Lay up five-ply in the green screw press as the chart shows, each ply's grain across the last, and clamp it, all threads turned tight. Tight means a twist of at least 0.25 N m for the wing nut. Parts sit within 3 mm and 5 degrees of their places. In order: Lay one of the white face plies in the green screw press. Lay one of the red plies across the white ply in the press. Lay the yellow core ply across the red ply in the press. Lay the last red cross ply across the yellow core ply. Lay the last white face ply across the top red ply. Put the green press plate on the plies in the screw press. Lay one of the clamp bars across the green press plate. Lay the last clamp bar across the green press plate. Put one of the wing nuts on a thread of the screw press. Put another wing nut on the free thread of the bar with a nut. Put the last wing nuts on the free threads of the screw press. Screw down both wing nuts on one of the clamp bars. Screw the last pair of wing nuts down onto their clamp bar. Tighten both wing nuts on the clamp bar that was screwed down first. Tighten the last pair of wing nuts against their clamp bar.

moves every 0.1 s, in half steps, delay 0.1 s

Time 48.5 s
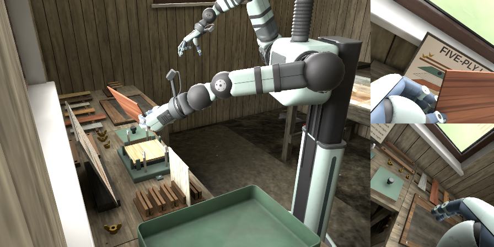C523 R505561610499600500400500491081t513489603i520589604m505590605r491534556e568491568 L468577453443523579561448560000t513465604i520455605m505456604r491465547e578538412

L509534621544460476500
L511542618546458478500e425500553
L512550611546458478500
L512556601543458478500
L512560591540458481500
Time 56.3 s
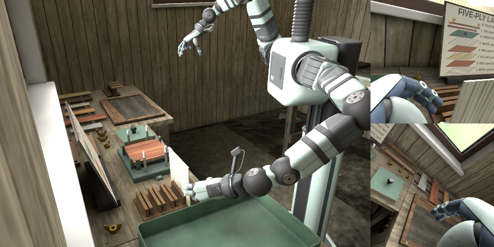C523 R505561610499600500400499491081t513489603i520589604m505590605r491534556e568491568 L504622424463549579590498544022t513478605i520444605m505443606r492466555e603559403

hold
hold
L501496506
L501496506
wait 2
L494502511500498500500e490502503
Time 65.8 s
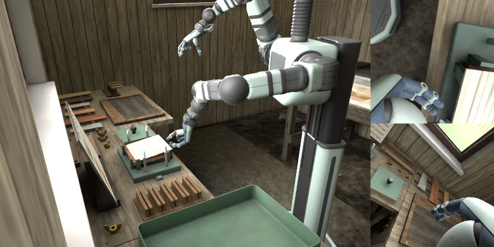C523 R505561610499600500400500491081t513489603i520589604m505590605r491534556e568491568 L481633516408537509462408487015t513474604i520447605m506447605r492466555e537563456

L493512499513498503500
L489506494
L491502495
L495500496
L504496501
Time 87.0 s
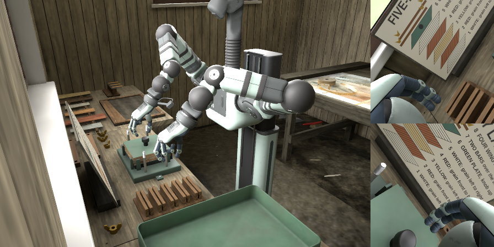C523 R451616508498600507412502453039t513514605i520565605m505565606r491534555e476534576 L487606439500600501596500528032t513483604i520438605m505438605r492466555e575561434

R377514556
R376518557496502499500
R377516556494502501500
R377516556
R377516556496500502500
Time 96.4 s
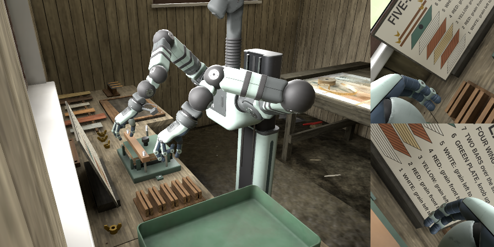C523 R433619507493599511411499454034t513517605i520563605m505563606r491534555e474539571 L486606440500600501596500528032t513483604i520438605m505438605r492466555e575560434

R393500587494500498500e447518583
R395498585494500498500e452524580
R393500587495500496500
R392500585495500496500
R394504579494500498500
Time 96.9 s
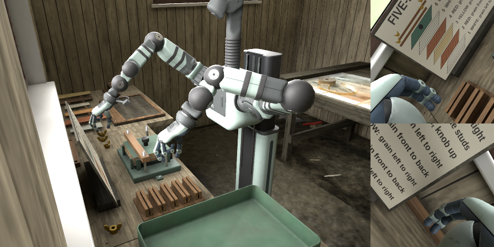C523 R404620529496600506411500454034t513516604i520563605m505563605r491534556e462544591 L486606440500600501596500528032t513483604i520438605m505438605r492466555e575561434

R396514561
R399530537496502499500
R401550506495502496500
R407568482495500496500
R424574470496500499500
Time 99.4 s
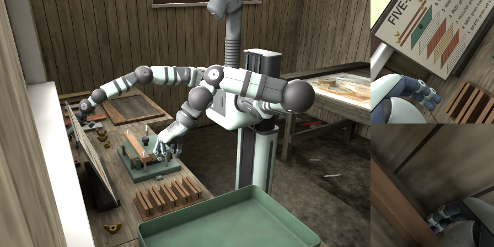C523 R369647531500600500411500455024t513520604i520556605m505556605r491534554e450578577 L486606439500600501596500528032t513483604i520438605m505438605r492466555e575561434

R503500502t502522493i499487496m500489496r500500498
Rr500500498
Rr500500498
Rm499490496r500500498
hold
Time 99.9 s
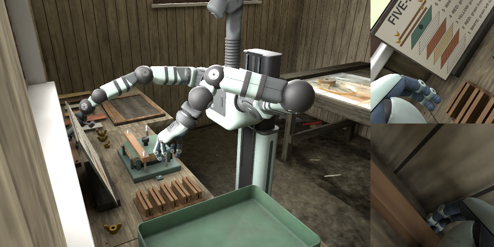C523 R369647531500600500411500455022t512521604i521555605m506556605r491534551e450578577 L486606439500600501596500528032t513483604i520438605m505438605r492466555e575561434

Rr500501498
hold
R503498505
R501498508r500501498
R496498515
R489496524499500502500
R486488530
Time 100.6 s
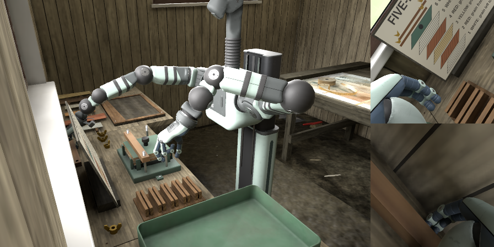C523 R368647533500600500411500455023t512521604i521555605m505556605r491535548e450578579 L486606439500600501596500528032t513483604i520438605m505438605r492466555e575561434

R490466525
R501444521
R528428522
R553422529498500499500
R577424538e522416589
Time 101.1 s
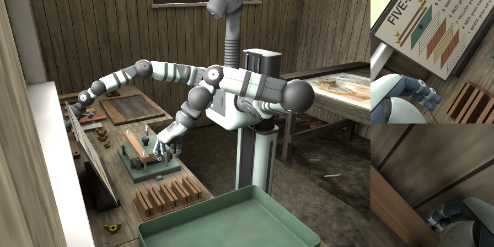C523 R370635539499600500411499455023t512521604i521555605m505556605r491535547e452564589 L486606439500600501596500528032t513483604i520438605m505438605r492466555e575561434

R591432543497500498500t503523492r500501499e531424596
R595436542
R595442534497498498500
R598452518
R599462504498500499500
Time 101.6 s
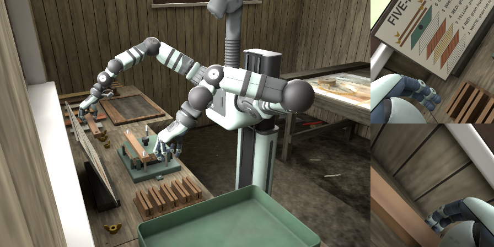C523 R393618549500600497411499454022t512521604i521555605m505556605r491536546e462547612 L486606440500600501596500528032t513483604i520438605m505438605r492466555e575561434

R601470485498502499500
R603480469497500498500
R604488455
R605494445498500496500
R604496439
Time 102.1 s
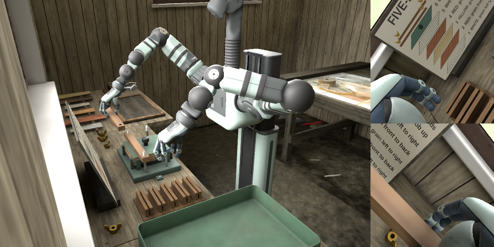C523 R420613542501600495411498454022t512521604i521555605m505556605r491536546e470538613 L486606440500600501596500528032t513483604i520438605m505438605r492466555e575561434

R604498439497500498500e515474448
R606498441e517474442
R607498439
R606498441497500498500
R599502446
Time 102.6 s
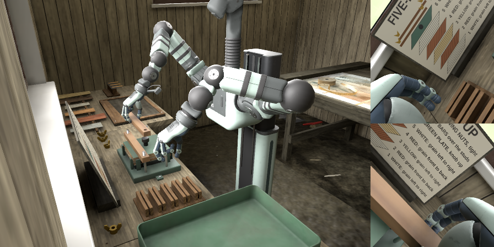C523 R448613525502600494411499454022t512521604i521555605m505556605r491536546e477530596 L486606440500600501596500528032t513483604i520438605m505438605r492466555e575561434

R580510456
R554514471
R526510487
R506502499498500499500
hold
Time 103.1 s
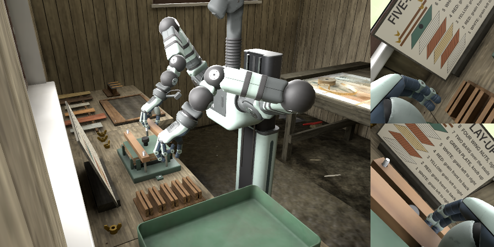C523 R463616517503600493411499455022t512521604i521555605m505556605r491536546e482527586 L486606439500600501596500528032t513483604i520438605m505438605r492466555e575560434

hold
hold
hold
Rt504523493i497487496
R499498502
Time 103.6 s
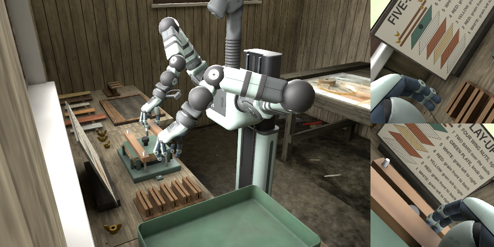C523 R463616517503600493411499455022t512521604i521555605m505556605r491536546e482527586 L486606439500600501596500528032t513483604i520438605m505438605r492466555e575561434

hold
hold
R503500502
R503504502
R500508503
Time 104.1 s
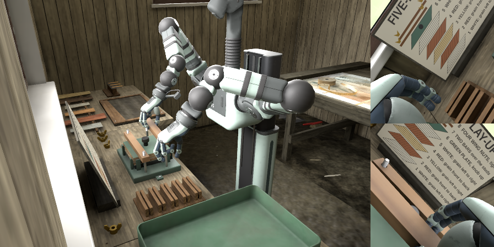C523 R463616517503600493411499455022t514521604i519556605m505556605r491536546e482527586 L486606439500600501596500528032t513483604i520438605m505438605r492466555e575561434

R499512504498498499500
R501514506498496499500t501523493m500491497
R501514506
R500514503499498502500
R500514503
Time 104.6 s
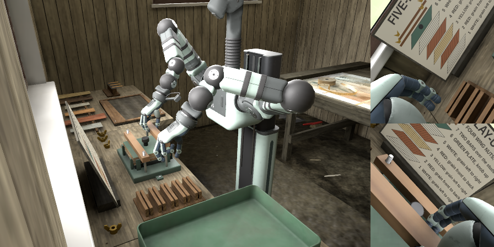C523 R463619517504600492412499453023t513521605i519556605m505556605r491536546e479529585 L486606439500600501596500528032t513483604i520438605m505438605r492466555e575561434

R500510503
R500506503
hold
hold
hold
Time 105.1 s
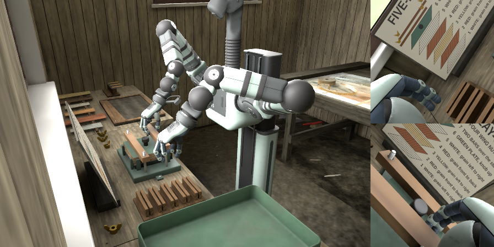C523 R463622517503600492412499453023t513521605i519556605m505556605r491536546e479530584 L486606439500600501596500528032t513483604i520438605m505438605r492466555e575561434

R503506502
R503516502
R500524503500502497500
R500528503
R500524503
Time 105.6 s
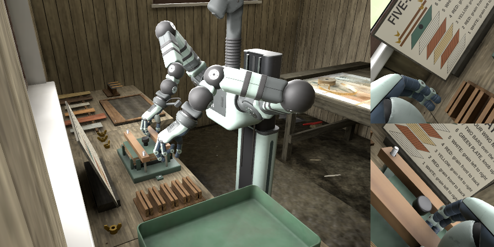C523 R463626517504600492412500453023t513521605i519556605m505556605r491536546e477532581 L486606439500600501596500528032t513483604i520438605m505438605r492466555e575561434

R503516502t501517495i499490497m500493498
Rt500506499i500497499m500498499
R502498504t500499500i500501500m500501500
hold
Rt500499500
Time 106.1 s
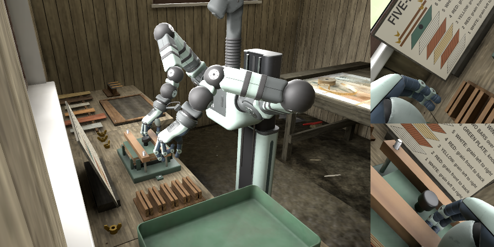C523 R463628517504600492412500453025t513519605i519557606m505557605r491536546e476533580 L486606439500600501596500528032t513483604i520438605m505438605r492466555e575561434

Rt500499500i500501500m500501500
Rt500497500i500503500m500503500
Rt500494500i500507500m500507500r500499502
Rr500498505
Rt500497500r500498506
Rr500498506
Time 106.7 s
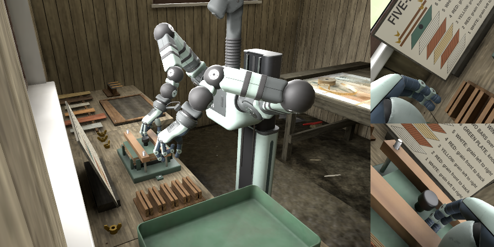C523 R463628517504600492412500453038t512514605i519564606m505564605r491535549e476533580 L486606439500600501596500528032t513483604i520438605m505438605r492466555e575561434

Rr500499504
R502498501t500501500i501500500r500500503
R502482501
R500460503e507488526
R500422503e520476546
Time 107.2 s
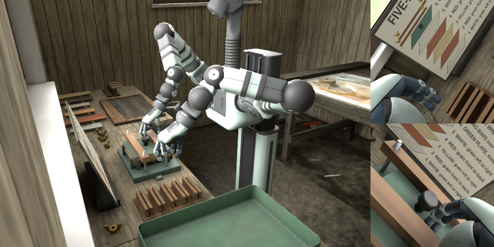C523 R463627517504600492412500453038t512514605i520565606m505565605r491534555e477532580 L486606439500600501596500528032t513483604i520438605m505438605r492466555e575561434

R496394505t500502500i500498500m500499500
R485396509500504500500t500503500
R472422513502508501500t501510498i499494499m500495499r500500499
R446470523504514501500t500501500i500499500m500499500r500500501
R422514530504520501500m500499500
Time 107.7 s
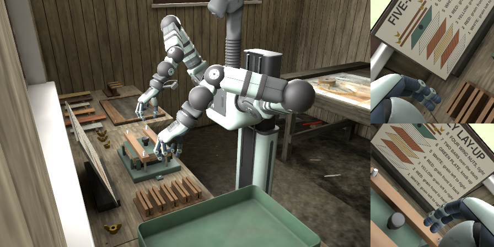C523 R458604519503600492410500457030t513519604i520561605m505562605r491534555e483526594 L486606440500600501596500528032t513483604i520438605m505438605r492466555e575561434

R405550537504524501500r500500501
R394570544504526501500
R393576545503526502500
R393576545505528504500
R394576544505528504500e443558475
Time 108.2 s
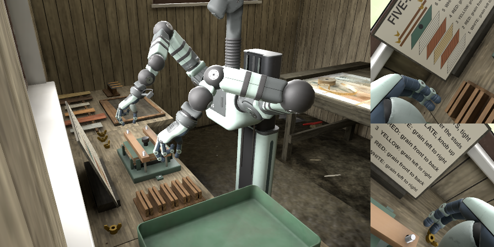C523 R435617527502600496403501476033t512517605i520562606m505562605r491534556e473533591 L486606439500600501596500528032t513483604i520438605m505438605r492466555e575561434

R394576544505526504500
R408576539503524502500
R427568531503520502500
R458544521
hold
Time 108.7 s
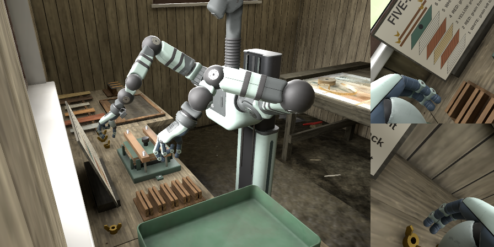C523 R407638538500600500400500500033t512517605i520562606m505562605r491534556e460549585 L486606439500600501596500528032t513483604i520438605m505438605r492466555e575561434

hold
hold
R502512501
R499528502500498500500
R499536502
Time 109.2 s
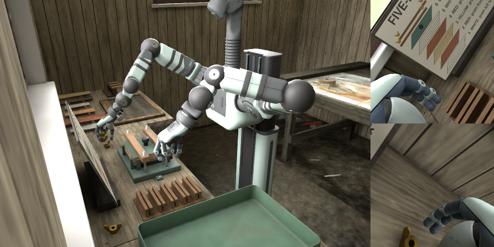C523 R407641538499600500400499499033t512517605i520562606m505562605r491534556e459551584 L486606439500600501596500528032t513483604i520438605m505438605r492466555e575561434

R500532503t500503500i500497500m500499500
R503522502500500500500t500506500i500494500m500495500
R502512501i500494500
R502506501t500506500i500494500m500495500
Rt500505500i500494500m500495500
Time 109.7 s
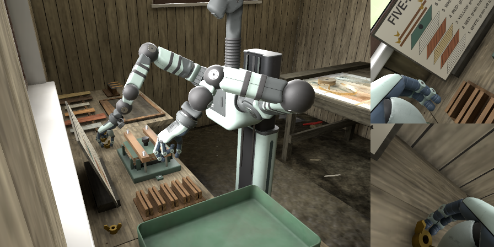C523 R407647538499600500400499499023t513522605i520557606m505558605r491534556e457554583 L486606439500600501596500528032t513483604i520438605m505438605r492466555e575561434

Rt500505500i500494500m500495500
Rt500500499i500493499m500495500
Rt500503499i499497499m500499500
Rt501509498i499497499m500499499r500500498
Rt502515496i499497498m500498498
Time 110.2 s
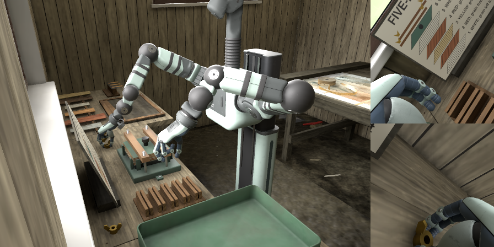C523 R407647538499600500400499499018t512522605i520552606m505554605r491534556e457554583 L486606439500600501596500528032t513483604i520438605m505438605r492466555e575561434

Ri499495498m500496498r500500497
R500496503i499493498m500494498
R500482503t501511497r500500498
R502462501r500500498
R503430500r500500498
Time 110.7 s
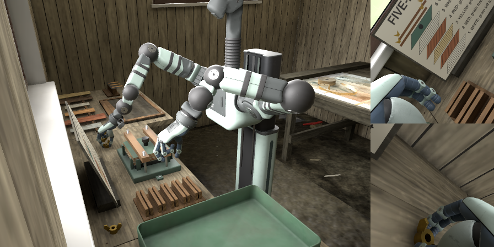C523 R407645538499600500400499499015t513526604i521553606m506555605r491534552e458552584 L486606439500600501596500528032t513483604i520438605m505438605r492466555e575561434

R505404497500498500500
R519402482500492500500r500500498
R535418462500488500500
R556444435500480500500e527474478
R573466417500474500500r500501498e524484466
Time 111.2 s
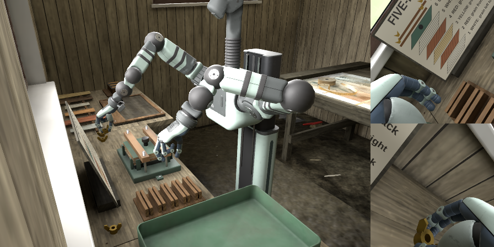C523 R412623532499600500400499492015t513526604i521552606m506555605r491534550e467540584 L486606440500600501596500528032t513483604i520438605m505438605r492466555e575561434

R580478408500472500500e525488456
R583480405500470500500
R586480405500470500500
R584480406500470500500r500501499
R583480405498470499500
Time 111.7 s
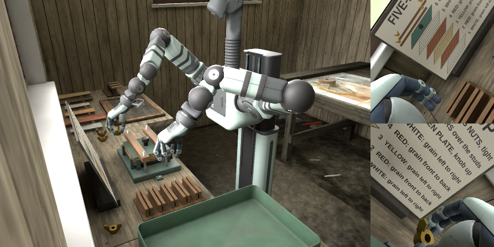C523 R434618507499600500406499466015t513526604i521552606m506554605r491535548e475537571 L486606439500600501596500528032t513483604i520438605m505438605r492466555e575561434

R582480406498470499500
R583480408500470500500
R581482411500472500500
R568492424500476500500
R550504443498482499500
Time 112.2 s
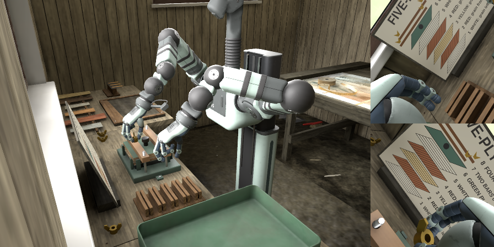C523 R455613482499600501418499442015t513526604i521552606m506554605r491536547e486538558 L486606439500600501596500528032t513483604i520438605m505438605r492466555e575561434

R527506473498490499500
R508502493
hold
hold
hold
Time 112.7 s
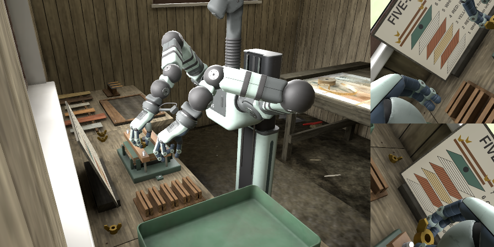C523 R460615476499600500422500437015t513526604i521552606m506554605r491536547e487539555 L486606440500600501596500528032t513483604i520438605m505438605r492466555e575560434

hold
R501498506
hold
R499498504
hold
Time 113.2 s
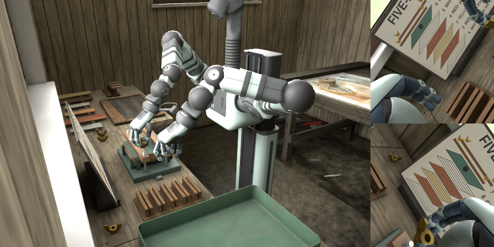C523 R460615476499600500422500437015t513526604i521552606m506554605r491536547e487539555 L486606439500600501596500528032t513483604i520438605m505438605r492466555e575560434

hold
hold
R502502504
R503506502499500502500
R503514502
R505518504497500500500
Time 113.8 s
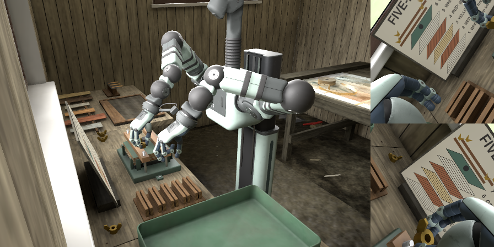C523 R460616476499600500422499437015t513526604i521552606m506554605r491536547e486539555 L486606439500600501596500528032t513483604i520438605m505438605r492466555e575560434

R502520504
R502518504
R502516504
R502514504e489514494
R500508503
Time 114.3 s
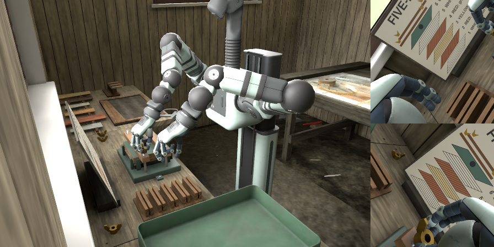C523 R460621477499600499422498437015t513526604i521552606m506554605r491536547e484542554 L486606439500600501596500528032t513483604i520438605m505438605r492466555e575561434

R500504503
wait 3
R503498502t500506499i499496499m500497499
R504496501t500501500i500500501m500499500
Rt500499500i500501500m500501500
hold
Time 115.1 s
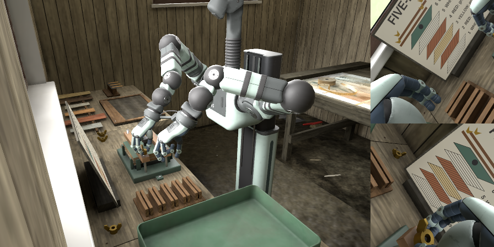C523 R460622476499600499422498438017t512525605i521553606m506555605r491536547e484542554 L486606439500600501596500528032t513483604i520438605m505438605r492466555e575561434

Rt500499499i500501499m500501499
R503494502t500499500i500501500
R502480504t500495500i500505500m500504500
R498462506t500493500i500508500m500507500r500499504
R488446516499496502500i499507500m500508500
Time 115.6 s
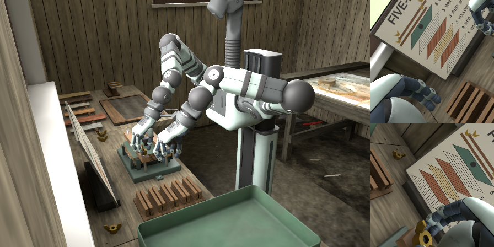C523 R461619476499600499422499437023t512522604i521556606m506559605r491536547e484541554 L486606439500600501596500528032t513483604i520438605m505438605r492466555e575561434

R475442531500486500500m500503500r500499504
R452470561500472500500m500499500r500499504
R429504589500460500500r500499504
R420524605500454500500r500499504
R417530608500452500500
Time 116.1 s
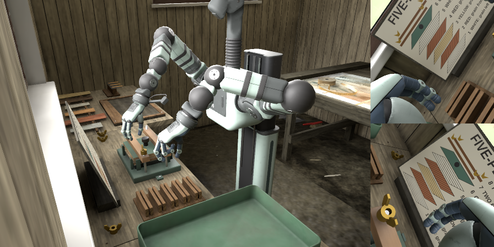C523 R446613493499600499442498419033t512517604i520562606m506562605r491534554e473536578 L486606440500600501596500528032t513483604i520438605m505438605r492466555e575560434

R420530608502452501500
R421530606502452501500e448544599
R420530605502450501500
R416532607500450500500
R417530608500450500500
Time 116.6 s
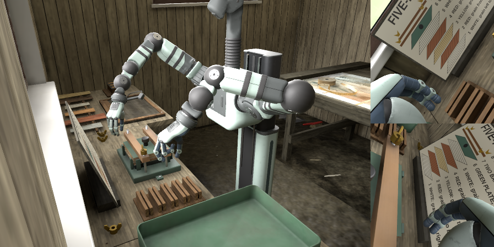C523 R427621518499600499478499402033t512517604i520562606m506562605r491534556e462544600 L486606439500600501596500528032t513483604i520438605m505438605r492466555e575561434

R419530606502450501500
R420530605502450501500
R421530603502452501500
R428534598502456501500
R439540584502460501500
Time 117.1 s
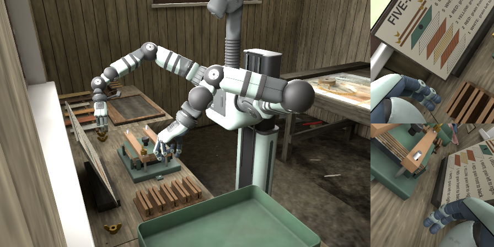C523 R403630548499600500526500404033t512517604i520562606m506562605r491534556e453559606 L486606440500600501596500528032t513483604i520438605m505438605r492466555e575561434

R463546553503476500500
R487546520501490498500
R499528504500498500500
R503508500
hold
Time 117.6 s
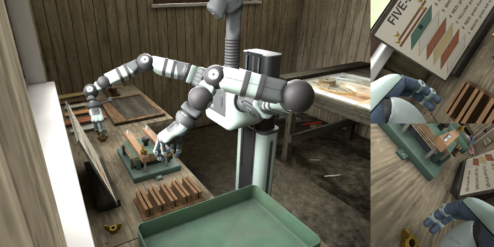C523 R397639555500600500538500407033t512517604i520562606m506562605r491534556e450569604 L486606440500600501596500528032t513483604i520438605m505438605r492466555e575561434

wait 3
R503498500
hold
R503498500
R503498500
hold
hold
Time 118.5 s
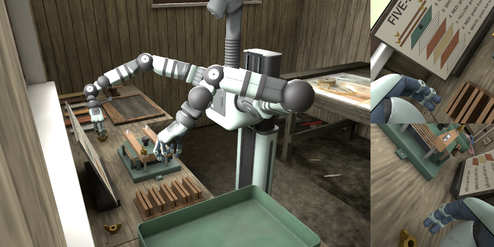C523 R398639554499600500537500407033t512517604i520562606m506562605r491534556e450569604 L486606440500600501596500528032t513483604i520438605m505438605r492466555e575561434

R502512501
R502526501
R504534501500498500500
R504532501t500501500i500496499m500498500
R502524501t500504500i500493499m500495500
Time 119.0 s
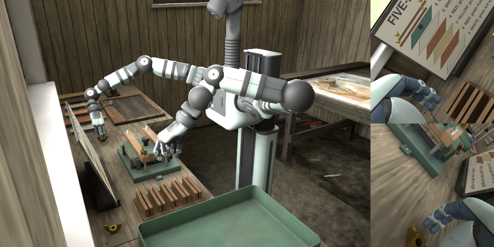C523 R398645554500600500538500408033t512517604i520562606m506562605r491534556e449571603 L486606440500600501596500528032t513483604i520438605m505438605r492466555e575561434

R502514501
R502506501t500504500i500495500m500495500
Rt500504500i500496500m500495500
Ri500496500m500495500
Rt500504500i500496500m500495500
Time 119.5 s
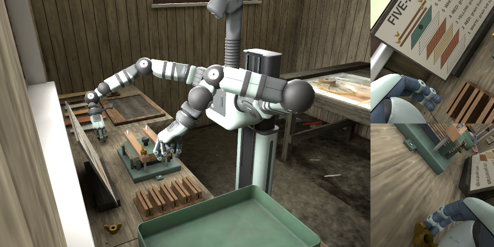C523 R398648554499600500538500408019t512522604i520553605m506554605r491534556e448574602 L486606440500600501596500528032t513483604i520438605m505438605r492466555e575561434

Rt500499500i500501500m500495500
Rt500501500i499500500m500499500
Rt501506499i499498499m500498499r500500499
Rt501511497i499495499m499497498r500500497
Rt501507498i500497499m500498498
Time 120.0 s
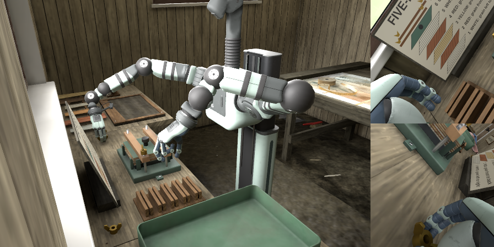C523 R398647554499600500538501408017t513523604i519553605m506552605r491534555e448574602 L486606440500600501596500528032t513483604i520438605m505438605r492466555e575561434

Rt500507498i500497499m500497498
R504496501i500496499r500500498
R504482501r500500498
R503466500500502500500r500500498
R511450493500512500500
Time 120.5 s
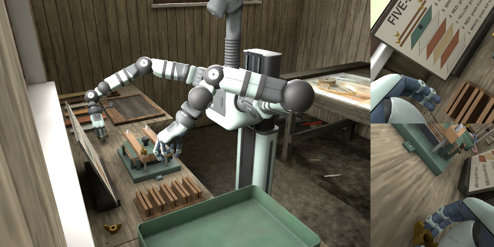C523 R398644554500600500538500407017t512523604i520552605m506552605r491534551e449571603 L486606440500600501596500528032t513483604i520438605m505438605r492466555e575561434

R522444485500524500500r500500498
R537446476499538502500
R547456466500550500500e531444545
R552460460500556500500t501508498i499496499r500501498
R552462460500558500500t501509498i499495499m499496499
